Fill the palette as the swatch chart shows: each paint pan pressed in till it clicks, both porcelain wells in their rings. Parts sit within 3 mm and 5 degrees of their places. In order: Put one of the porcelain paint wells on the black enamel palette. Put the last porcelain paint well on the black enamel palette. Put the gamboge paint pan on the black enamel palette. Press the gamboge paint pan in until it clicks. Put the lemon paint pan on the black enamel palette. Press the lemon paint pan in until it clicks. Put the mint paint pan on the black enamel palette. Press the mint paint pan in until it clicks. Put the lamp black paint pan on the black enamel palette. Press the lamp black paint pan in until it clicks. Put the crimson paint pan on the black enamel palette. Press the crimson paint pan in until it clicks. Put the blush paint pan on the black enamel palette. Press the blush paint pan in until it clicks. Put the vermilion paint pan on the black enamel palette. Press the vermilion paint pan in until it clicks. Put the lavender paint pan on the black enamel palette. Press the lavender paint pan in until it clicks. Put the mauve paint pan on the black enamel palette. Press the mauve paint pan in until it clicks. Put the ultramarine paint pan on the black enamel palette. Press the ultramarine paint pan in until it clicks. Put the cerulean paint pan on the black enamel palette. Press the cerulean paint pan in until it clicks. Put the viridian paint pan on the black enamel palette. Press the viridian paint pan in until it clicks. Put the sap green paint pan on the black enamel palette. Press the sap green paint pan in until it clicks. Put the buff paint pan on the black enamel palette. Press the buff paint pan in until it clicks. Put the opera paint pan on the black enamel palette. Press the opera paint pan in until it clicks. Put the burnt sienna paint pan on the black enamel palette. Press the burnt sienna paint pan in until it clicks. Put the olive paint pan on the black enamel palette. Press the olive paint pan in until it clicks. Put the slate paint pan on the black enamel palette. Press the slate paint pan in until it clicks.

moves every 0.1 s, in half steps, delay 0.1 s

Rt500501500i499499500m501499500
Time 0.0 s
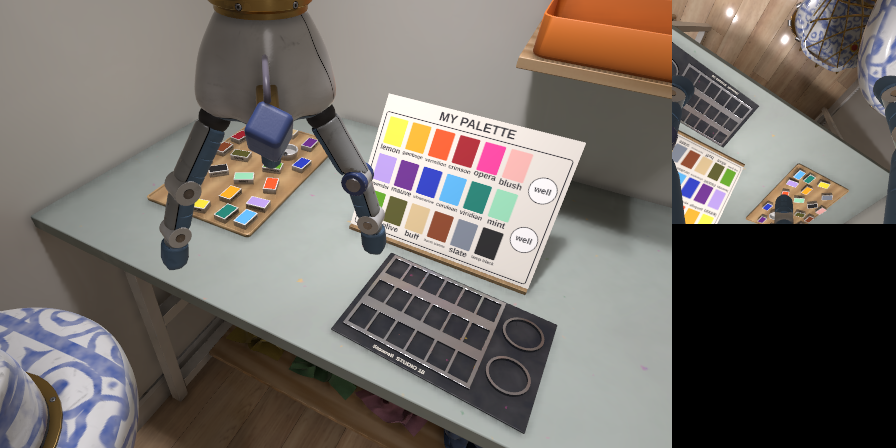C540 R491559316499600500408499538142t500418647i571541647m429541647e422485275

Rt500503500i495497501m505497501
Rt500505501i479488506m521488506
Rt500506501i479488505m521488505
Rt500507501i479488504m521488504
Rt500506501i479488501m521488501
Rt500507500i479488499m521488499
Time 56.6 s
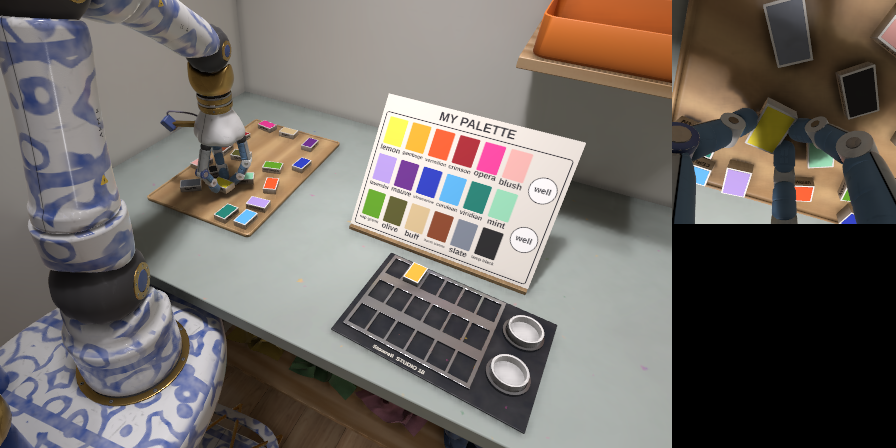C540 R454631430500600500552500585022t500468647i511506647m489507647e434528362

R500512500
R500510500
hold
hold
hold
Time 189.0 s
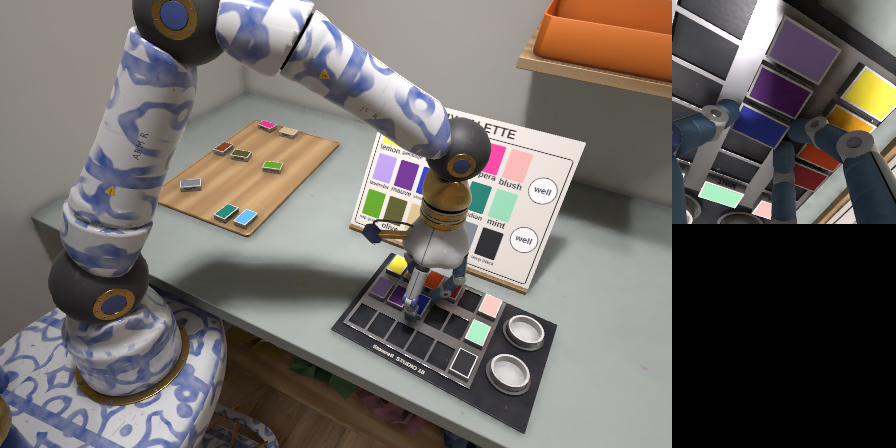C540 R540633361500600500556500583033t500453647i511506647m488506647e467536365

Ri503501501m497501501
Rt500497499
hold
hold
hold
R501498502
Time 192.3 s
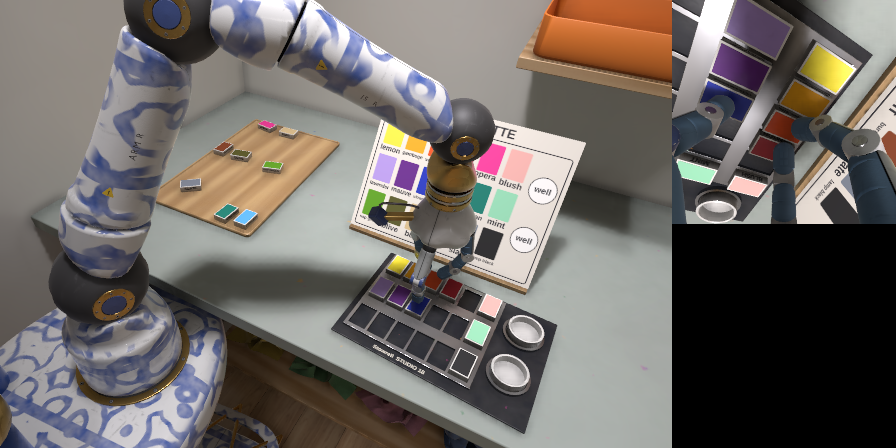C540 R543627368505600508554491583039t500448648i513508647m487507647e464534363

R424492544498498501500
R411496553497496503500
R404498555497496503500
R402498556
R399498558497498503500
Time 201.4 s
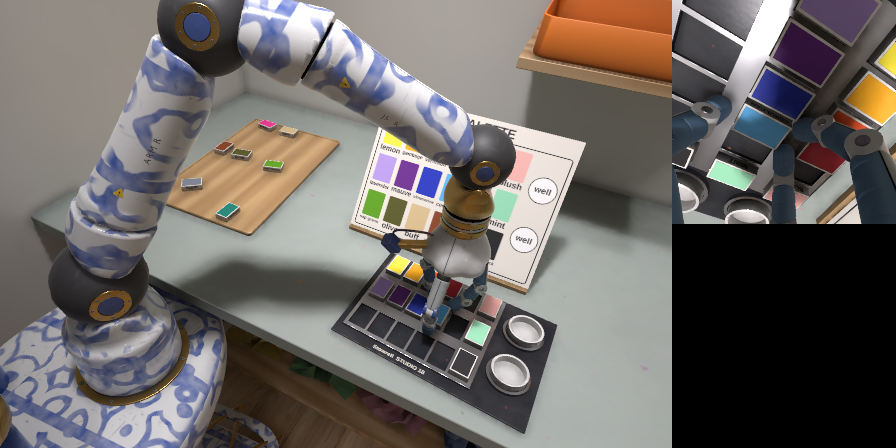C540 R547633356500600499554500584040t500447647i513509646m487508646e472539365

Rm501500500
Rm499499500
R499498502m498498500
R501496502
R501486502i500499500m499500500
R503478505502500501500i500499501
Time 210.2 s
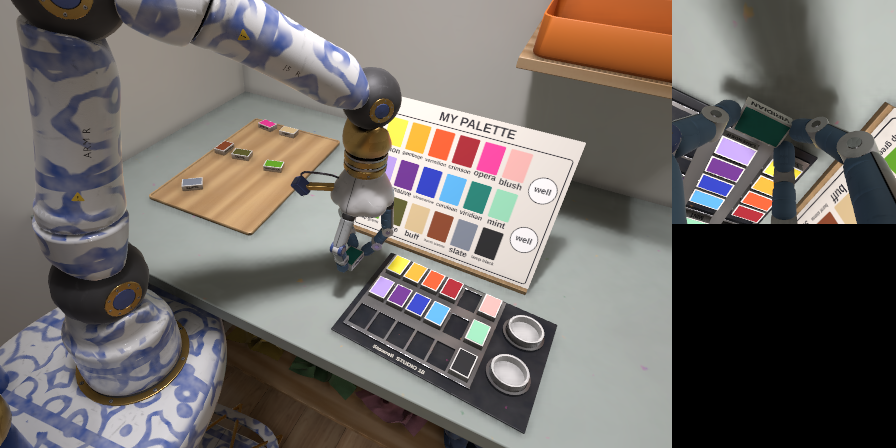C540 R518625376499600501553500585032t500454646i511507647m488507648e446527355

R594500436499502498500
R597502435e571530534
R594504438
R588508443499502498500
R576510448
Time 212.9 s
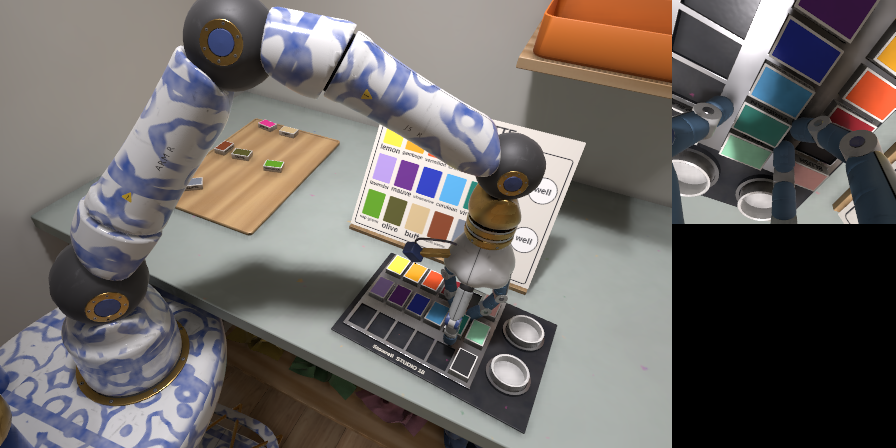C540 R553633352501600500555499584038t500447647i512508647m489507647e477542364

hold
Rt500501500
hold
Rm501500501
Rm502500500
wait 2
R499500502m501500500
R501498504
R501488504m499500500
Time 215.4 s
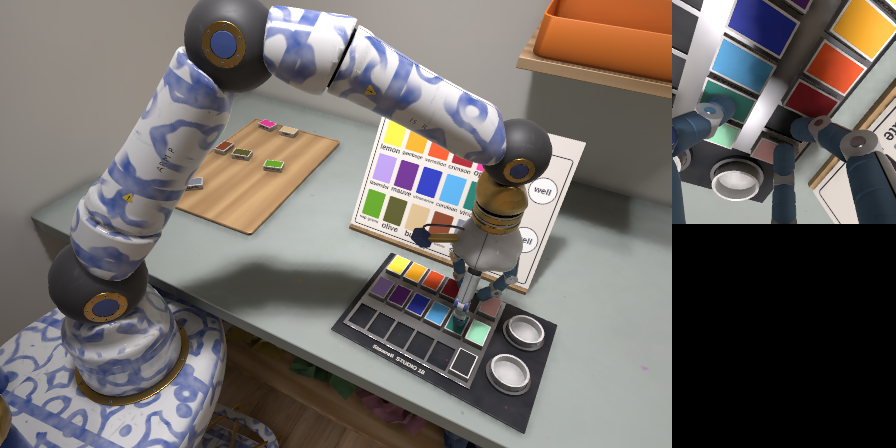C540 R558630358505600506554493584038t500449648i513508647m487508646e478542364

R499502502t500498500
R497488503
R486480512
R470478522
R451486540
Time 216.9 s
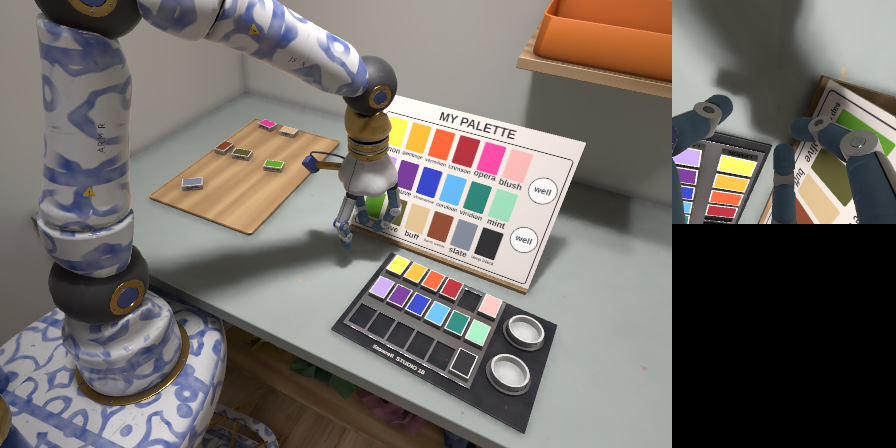C540 R518626395507600506569491572039t500447648i513508647m487508646e447529360

R434500574499538504500
R438500575501538504500
R440500576501538504500
R441500578501538504500
R444500577501538504500
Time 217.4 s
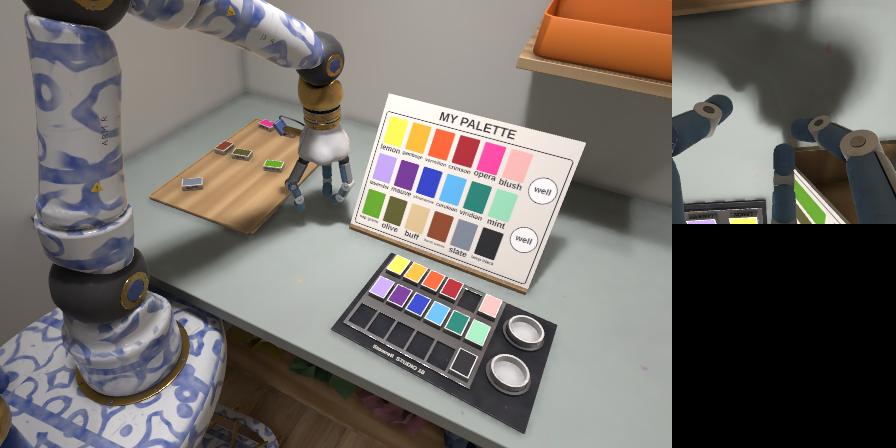C540 R501626415506600502590494543039t500447648i513508647m487508646e443528363

R446500578501538504500
R447500580501540504500e488512548
R449502579501538504500
R451504579501538504500
R458506571501538504500
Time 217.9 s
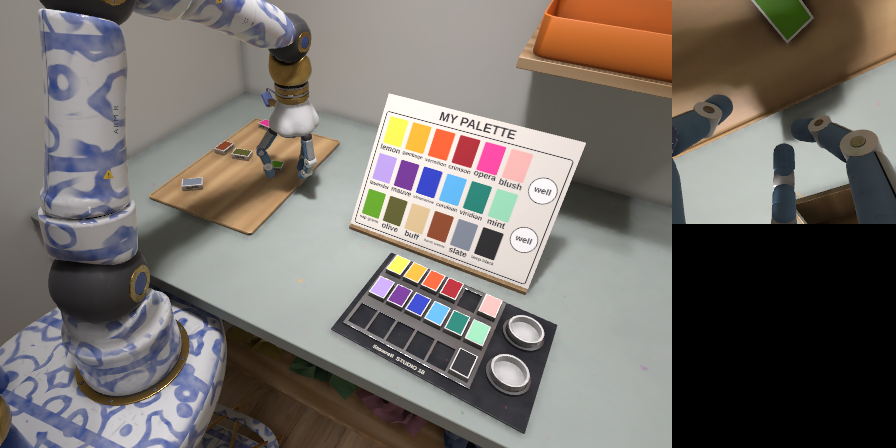C540 R486626437503600500600498506039t500447648i513508647m487508646e440532377

R464510564501536504500
R476512547501530502500
R484514533503524503500
R493508517504514501500
R498504506502506501500
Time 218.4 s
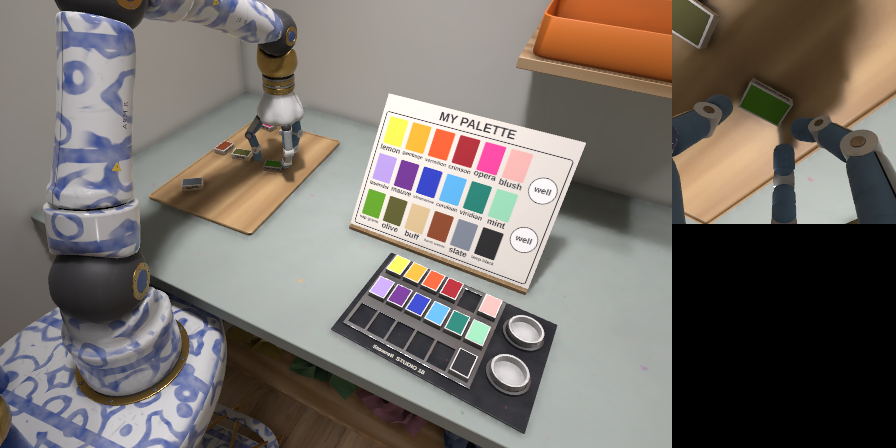C540 R480629449500600500598500481039t500447648i513508647m487508646e438536385

hold
hold
hold
hold
R501504504500498500500
R502512509
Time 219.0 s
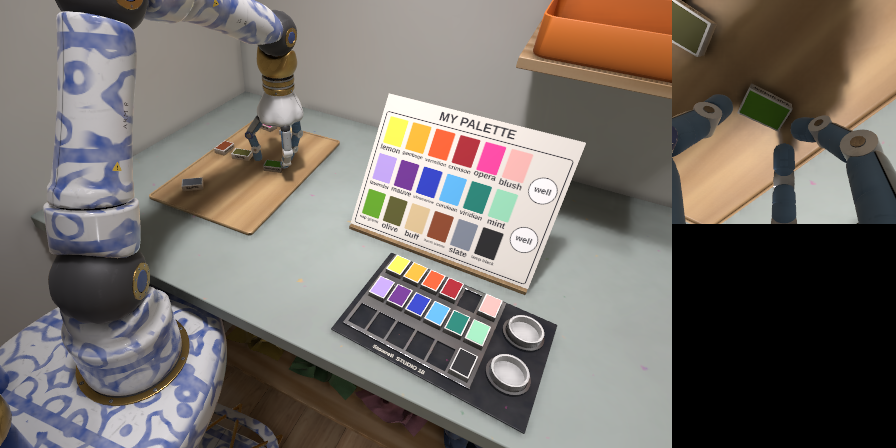C540 R480629449500600500598500481039t500447648i513508647m487508646e438536386

R502520507500498500500
R501524502
R500518500
hold
hold
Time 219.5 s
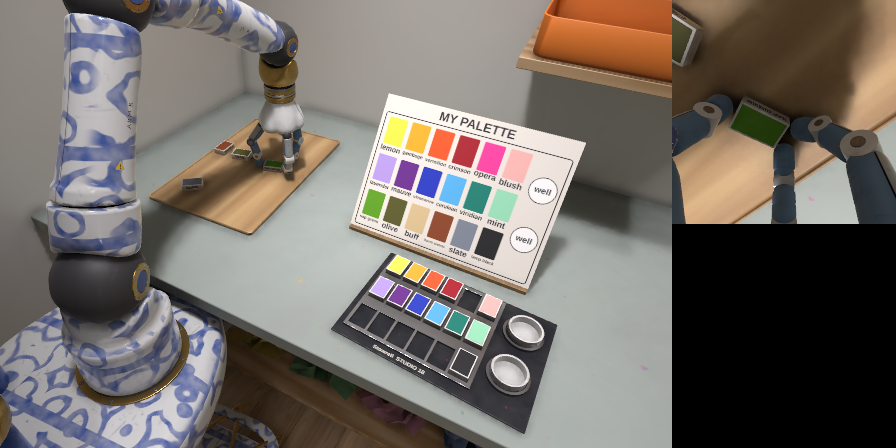C540 R480634450500600500598500482039t500447648i513508647m487508646e439538388

hold
Rt500507500i498498500m502499500
hold
Rt500507500
Rt500504499i498499499m502499500
Rt500505499i497498499
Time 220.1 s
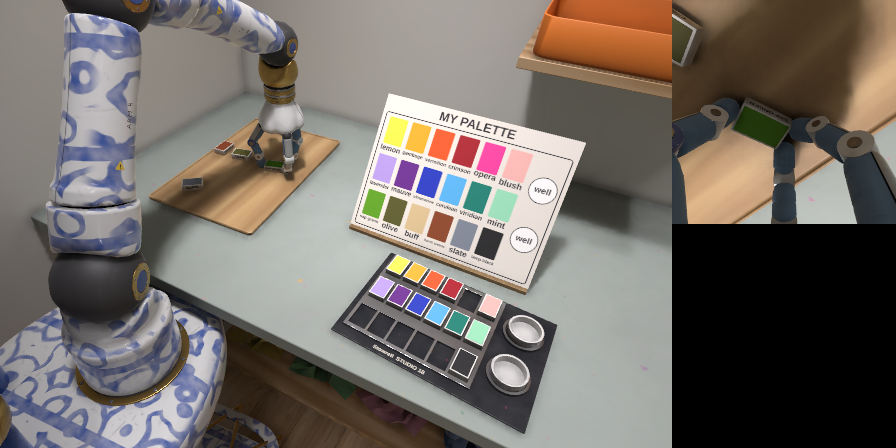C540 R480634450500600500598500482033t500453648i511507647m488507647e439538388

Rt500505499i496497498
Rt500507499m501498500
Rt500507499m501497500
Rt500507499i498495498
Rt500507499m502496499
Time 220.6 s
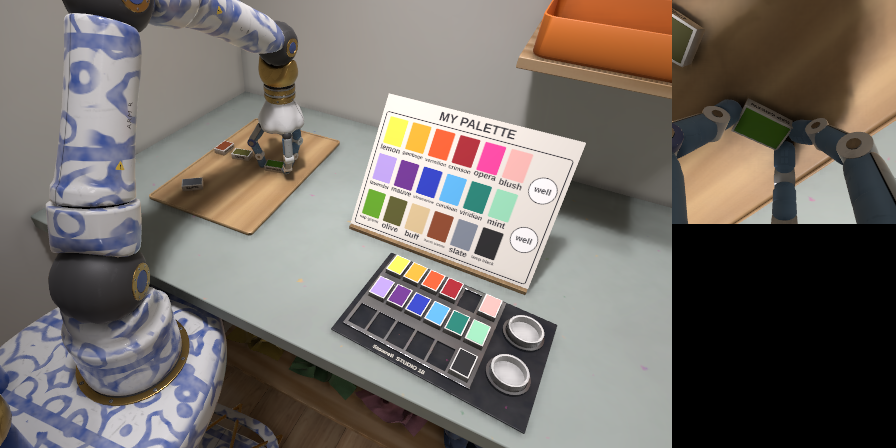C540 R480634450500600500598500482031t500455647i510507647m488507648e439538388

hold
hold
R500484500
R501470496500498500500
R508468481500490500500
R515476463500480500500
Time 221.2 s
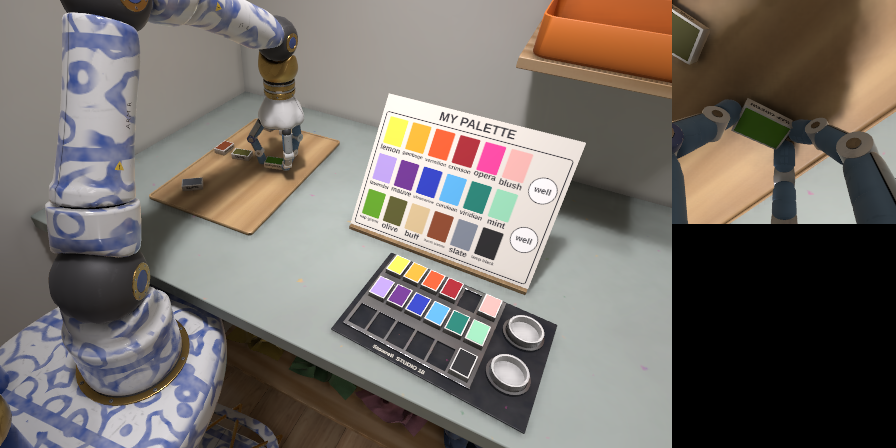C540 R480630449500600500599500483031t500455647i510507647m489507648e439536385

R527482439500472500500
R534486420498468499500
R541492404498466499500
R544496396498466499500
R546498395498466499500
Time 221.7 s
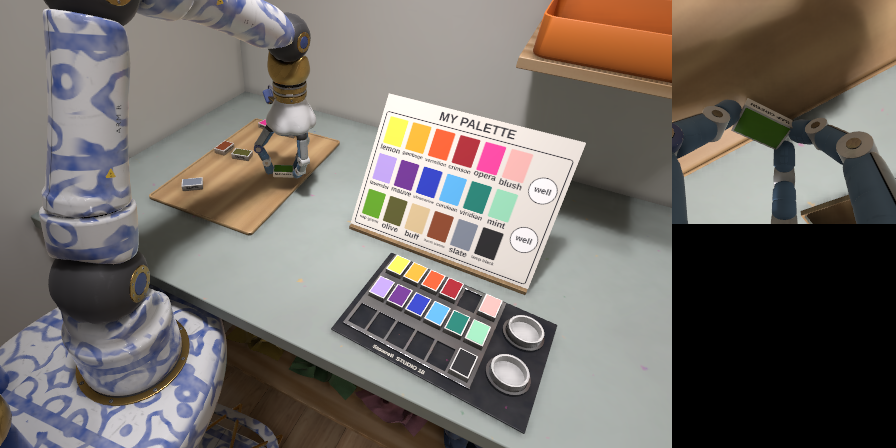C540 R487626433500600500600500507031t500455647i510507647m489507648e440531374

R547498393498466499500
R546500395498466499500
R544500394498466499500
R547500393498466499500
R546498395498466499500
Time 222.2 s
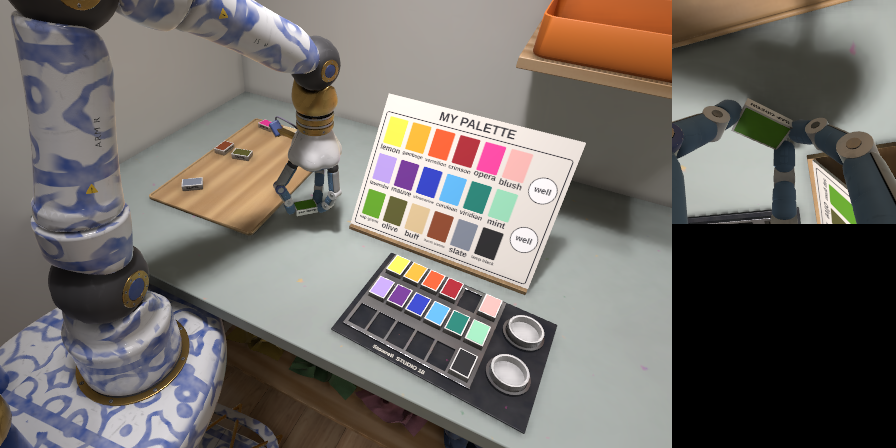C540 R499626405500600501593499538031t500455647i510507647m489507648e441527359

R546500395496466499500
R544500394496466499500
R547500393496466499500
R547502393498464499500
R541506404498466501500
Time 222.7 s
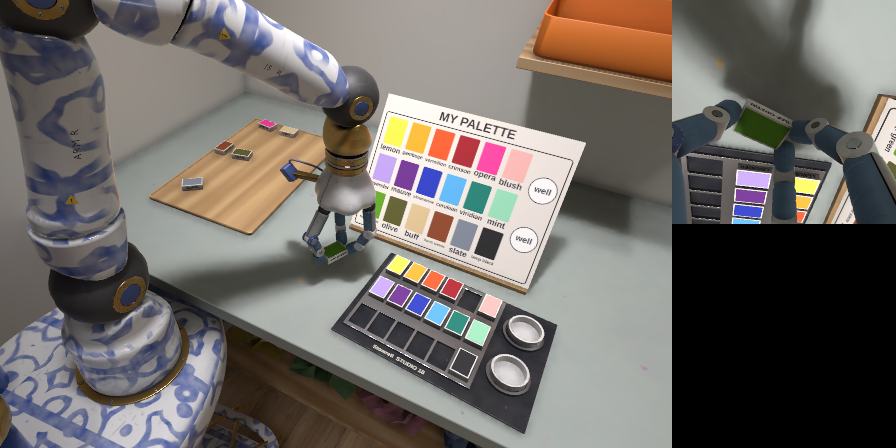C540 R511626375500600501574499567031t500455647i510507647m489507648e443527351

R536510415496466499500
R530514436496472499500
R519514456498478499500
R511508478498488499500
hold
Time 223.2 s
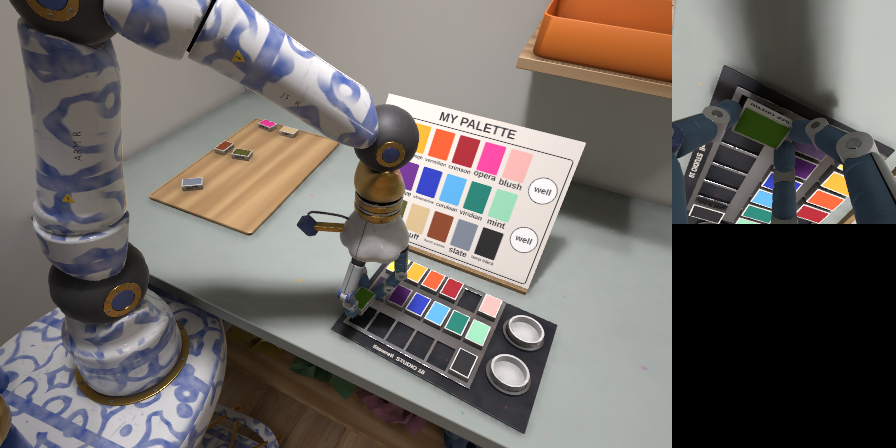C540 R519629358500600501556500583031t500455647i510507647m489507648e447528353

hold
hold
hold
R500506500
R499514498
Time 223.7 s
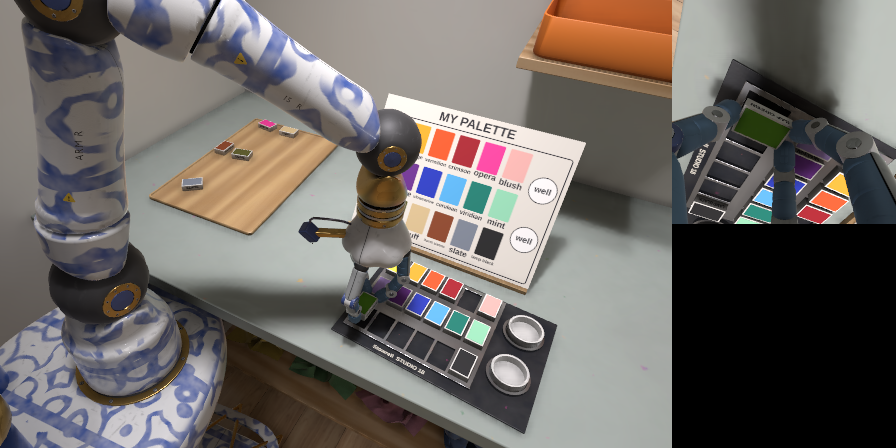C540 R519630357500600500554500584031t500455647i510507647m489507648e448528354

R501516498
R500514500
R500512500
R500510500
hold
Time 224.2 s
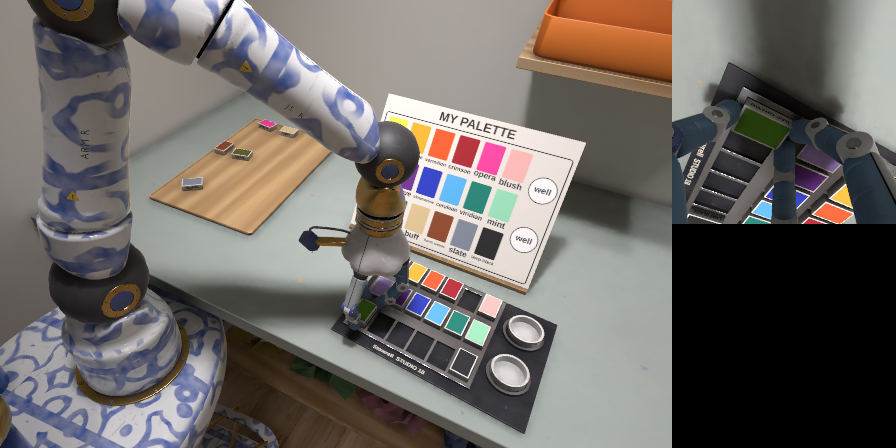C540 R519633356500600500554500584031t500455647i510507647m489507647e449528355

Rm500498500
Rt500506499i499497499
hold
Rt500493500i502501500m498501500
hold
Rt500493500
Rt500495500i503501501m497502501
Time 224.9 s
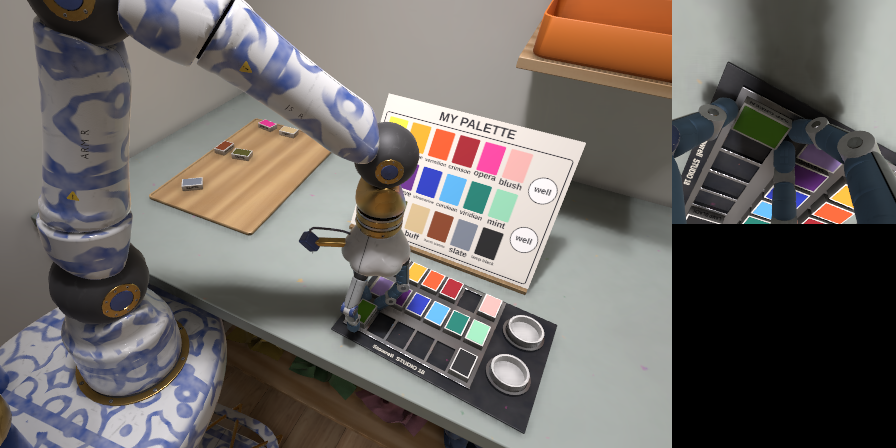C540 R519633357500600500554500584034t500450647i510507646m489507646e449528355

Rt500498500i503502501
Ri504502502
hold
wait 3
R499500504
R501496504
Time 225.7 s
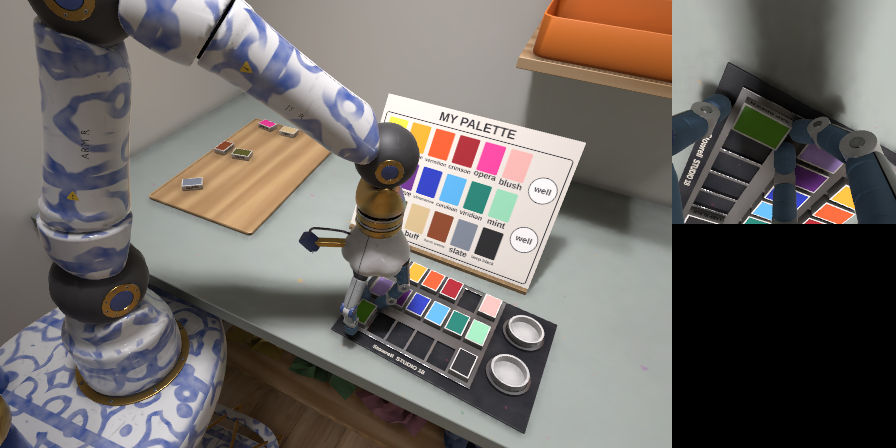C540 R519633356500600500554500584038t500446647i511507646m488507646e449528355

Rt500501500i500500501m500500501
R501498502i499499500
Ri499499499m501499500
Ri501500499m500500499
Rt500501500m499500500
Ri501500500m499500500
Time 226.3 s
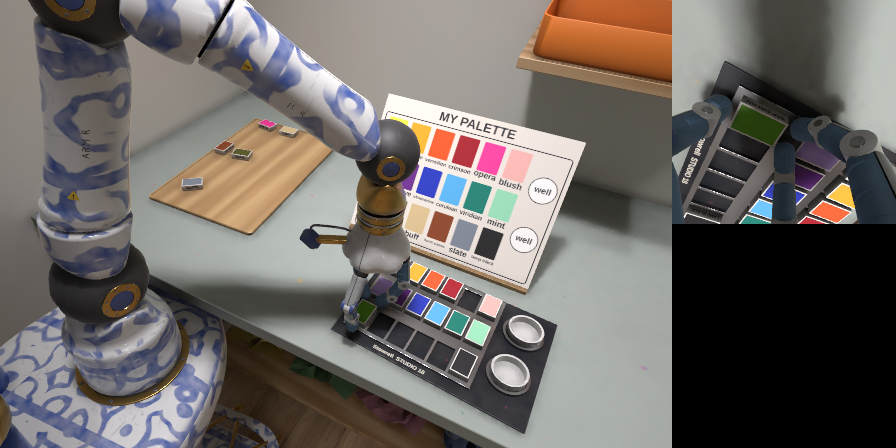C540 R519633357500600500554500584039t500447647i513508647m487508647e449528355

R500496500m499500500
R500488500
R503480503502500499500
R510478516505500497500
R517480526510502495500
R519490527512502493500
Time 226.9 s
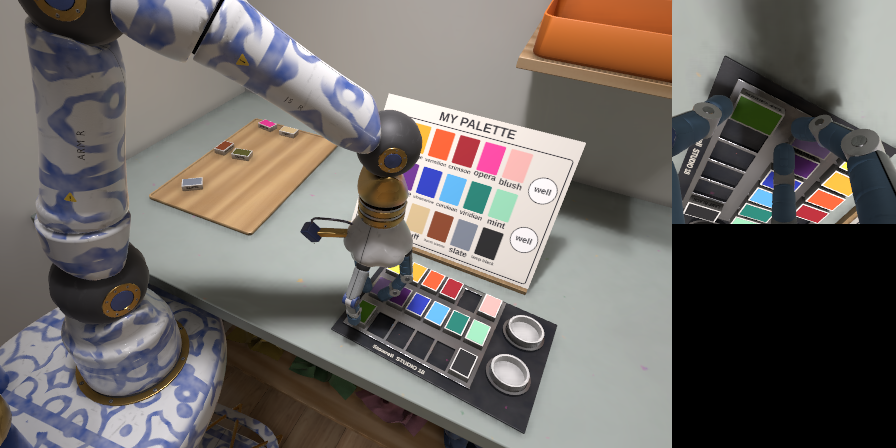C540 R520629359501600502554498584040t500447647i513508647m487508647e448528354

R515500519511500493500
R509510511
R503516503503500497500
R500518500
R498518499
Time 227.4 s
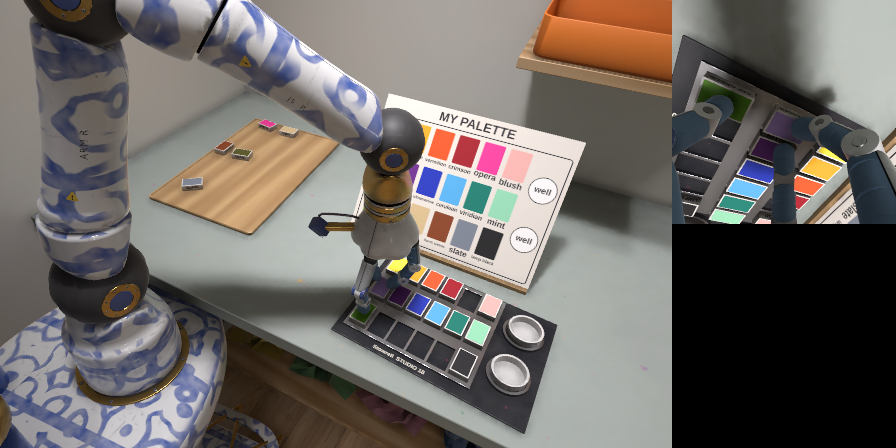C540 R524629363506600508555490583040t500447647i513508647m487508647e449528354

R500518500t500499500
hold
Rt500496501
Rt500495502
R499508502t500497502
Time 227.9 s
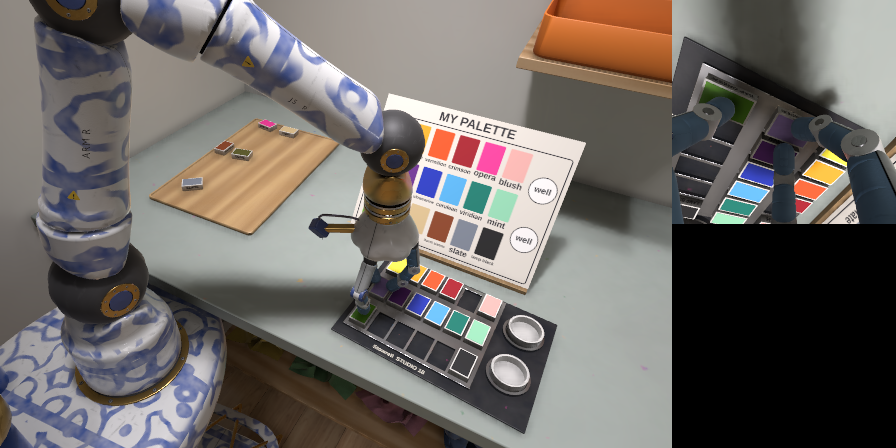C540 R523630363505600506555492583039t500449646i513508647m487508647e449528355

R499494502t500498501
R496482505505502497500
R489478517505510497500
R478482537502520499500
R468488559500526500500
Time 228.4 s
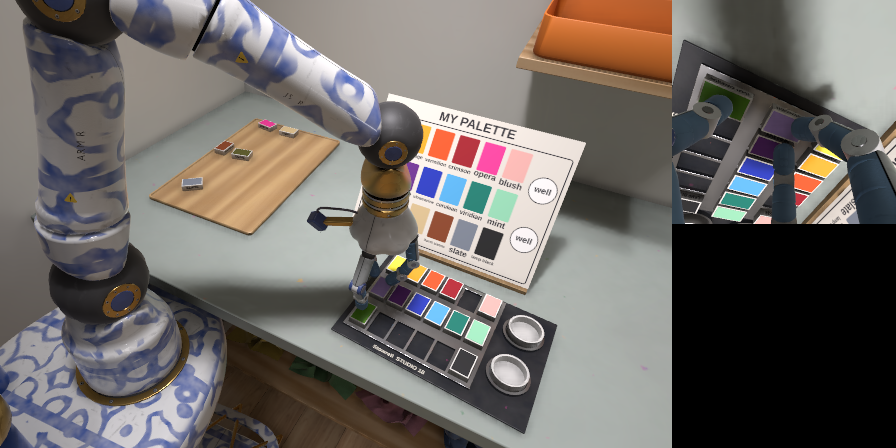C540 R523627365506600508557490581040t500447647i513508647m487508647e447528353

R458492579499530502500
R452496590499530502500
R452498596499530502500
R454500597501532502500
R456500599501532504500
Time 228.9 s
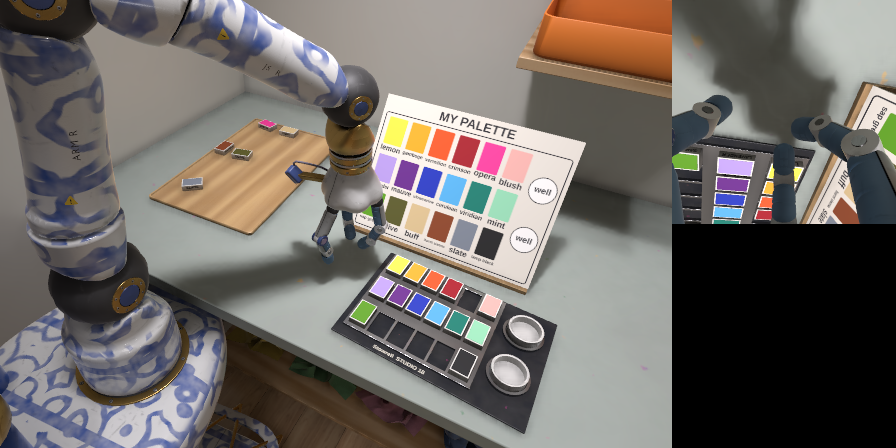C540 R512625385507600505576492564040t500447647i513508647m487508647e441527352

R458500598501530504500
R459500603501530502500
R461500601501532502500
R463500602501532502500
R466500600501530502500
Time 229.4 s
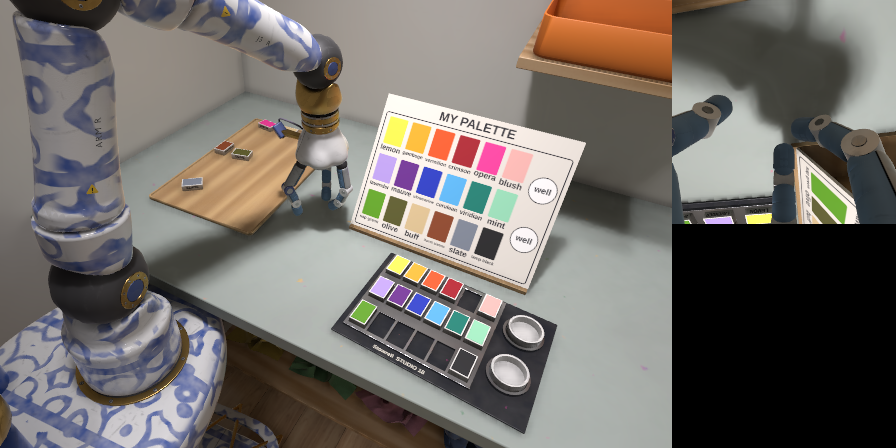C540 R500625414506600501593494536040t500447647i513508647m487508647e442529365

R468500601501530502500
R472500602501532502500
R473500605501532502500
R474500603501530502500
R477500604501530502500
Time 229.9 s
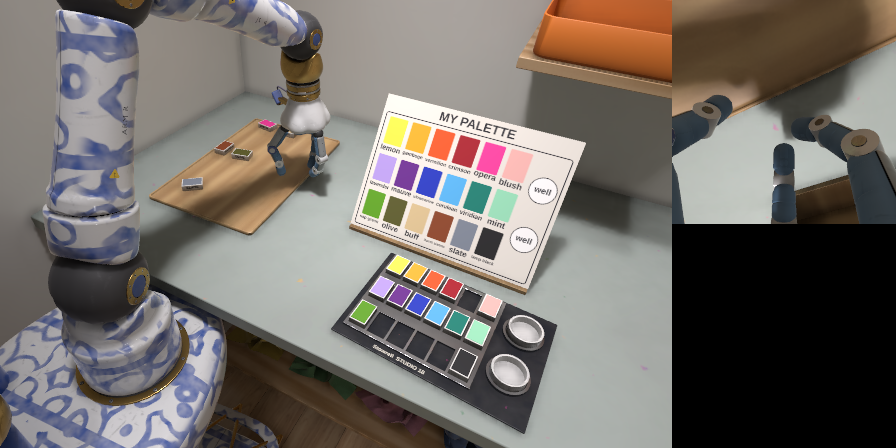C540 R492625441504600499600496508040t500447647i513508647m487508647e443535383

R479500604503530503500
R483500606504532501500
R485502606504532501500
R486504604503530503500
R490508595501530502500
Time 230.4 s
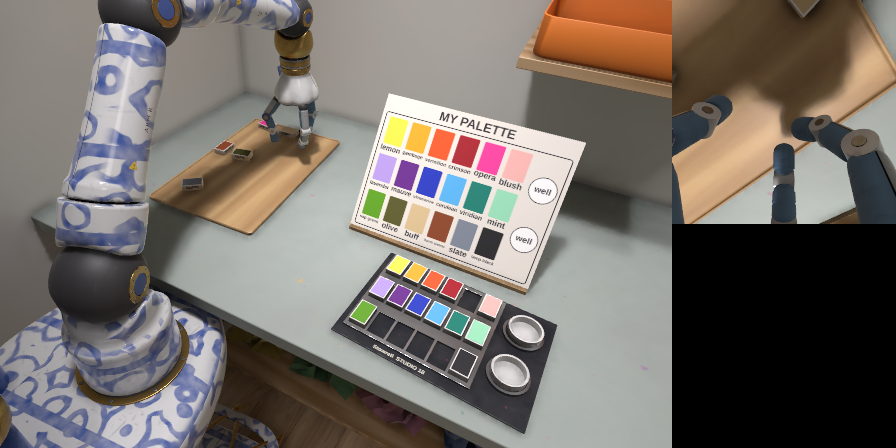C540 R487626469502600499598498480040t500447647i513508647m487508647e445550403

R494512582502530501500
R497514560504526501500
R499514539504518501500
R501508517
R503504505502502501500
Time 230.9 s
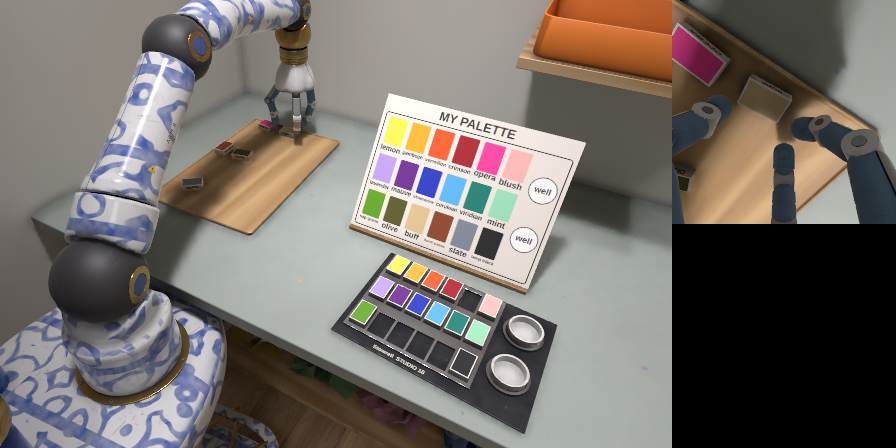C540 R485628485500600499591500460040t500447647i513508647m487508647e448562413

R502498499
hold
hold
hold
R500498500
R502498501
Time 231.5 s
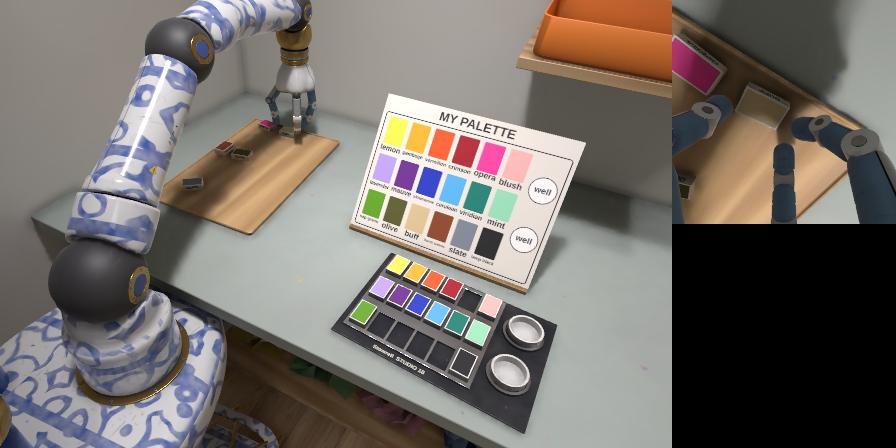C540 R485629486500600500591500459040t500447647i513508647m487508647e448563413

hold
hold
hold
R499504504
R500512508
R500522508
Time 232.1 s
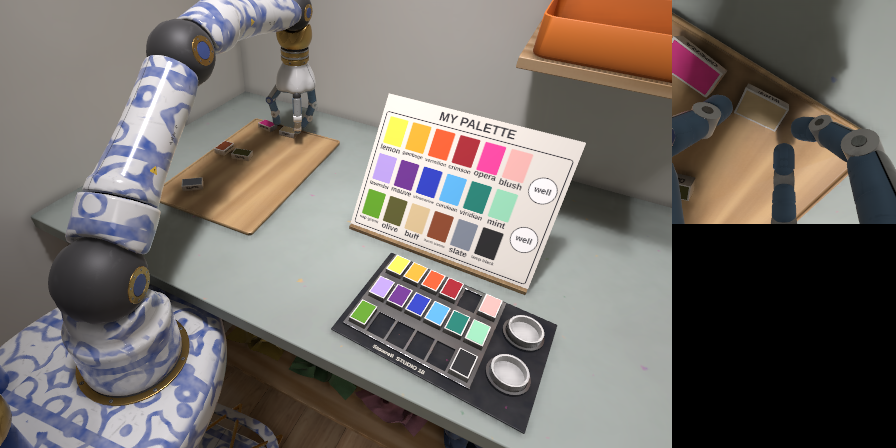C540 R485629486500600500591500459040t500447647i513508647m487508647e448563414

R501526504
R500518500
hold
hold
hold
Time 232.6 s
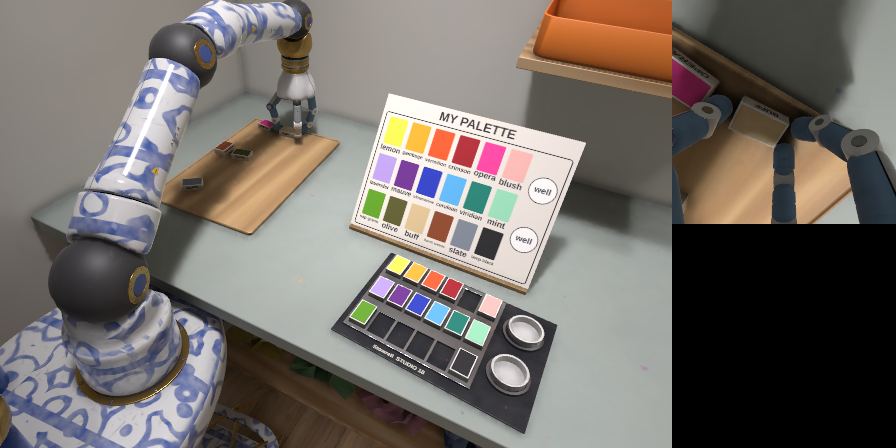C540 R485633487500600500591500459040t500447647i513508647m487508647e449565415

Rt500504501i498499500m502499500
Rt500506500
Rt500507500
Rt500506500i498499500m502499500
Rt500506500
Rt500507499i498498500m503498499
Rt500507499m503497498
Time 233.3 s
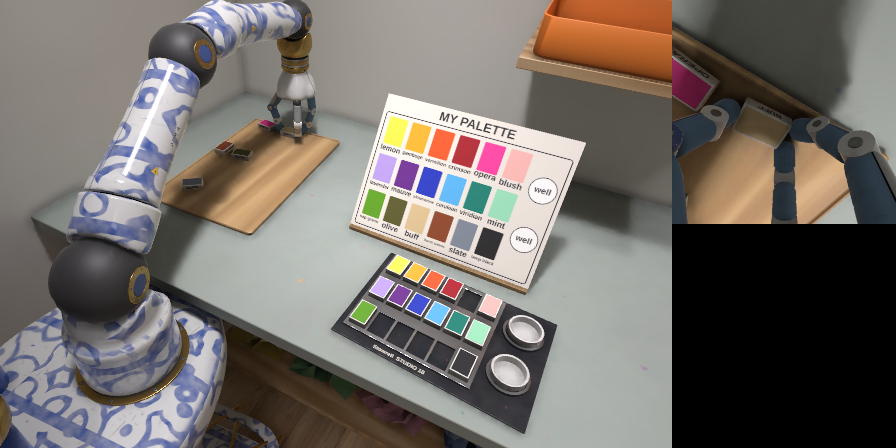C540 R485633487500600500591500459033t500454647i511507647m488507647e449565415

Ri497496499m503496498
Rt500507499m502495498
Ri498495498m502495498
hold
hold
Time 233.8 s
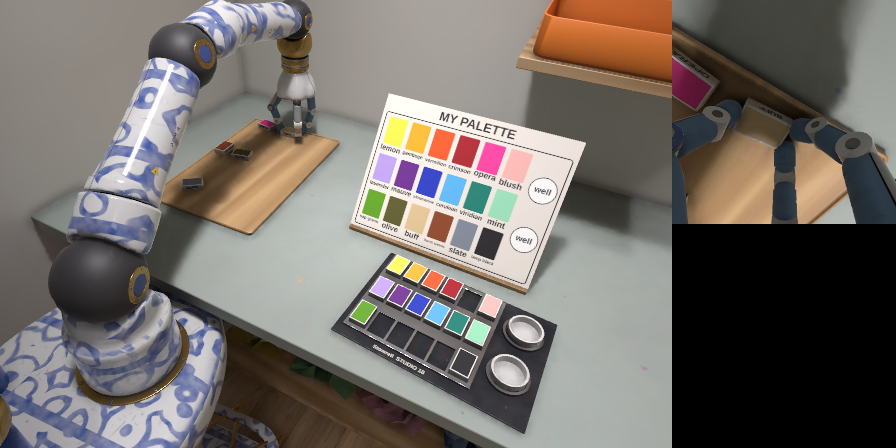C540 R485633487500600500591500459031t500455647i511507648m489507647e449565415

R500484500
R499468496500498500500
R501466482500492500500
R505472462500484500500
R511478436500476500500
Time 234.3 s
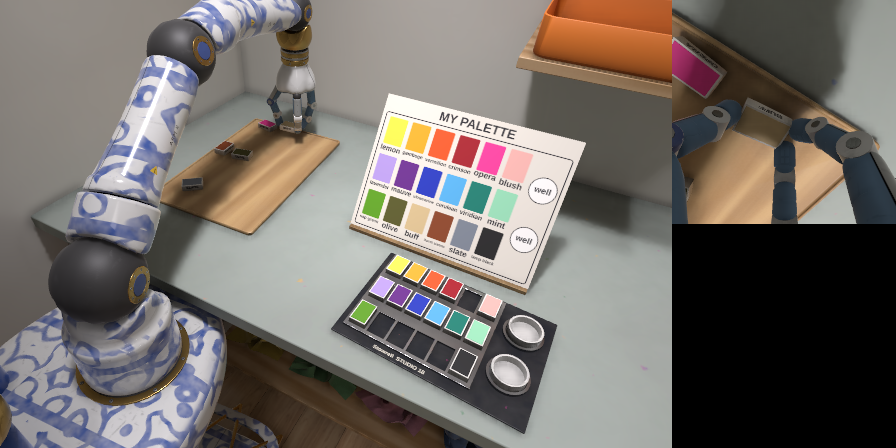C540 R486628485500600500593500462031t500455647i511507647m489507647e448560411

R514482412498472499500
R516490398498472499500e480428434
R520496391498472499500
R522498390498472499500
R525498388498472499500
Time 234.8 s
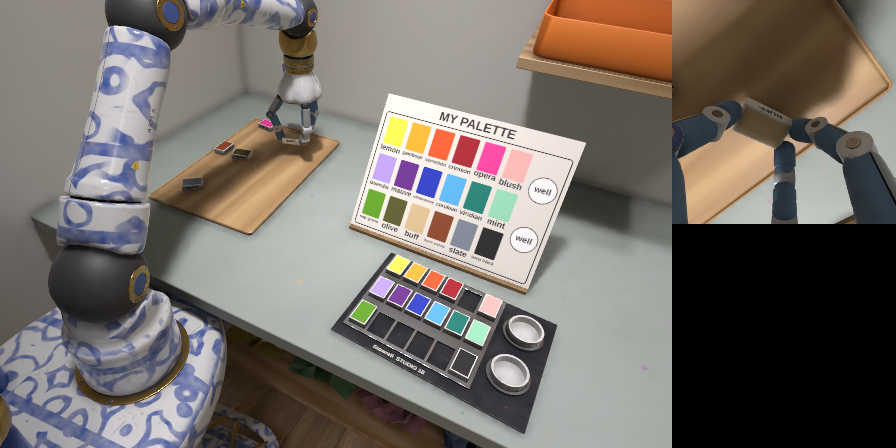C540 R489625463500600501599500484031t500455647i511507647m489507647e444545397

R525498388498470499500
R527498389498472501500
R530500392498472501500
R533500391498472499500
R534498393498472499500
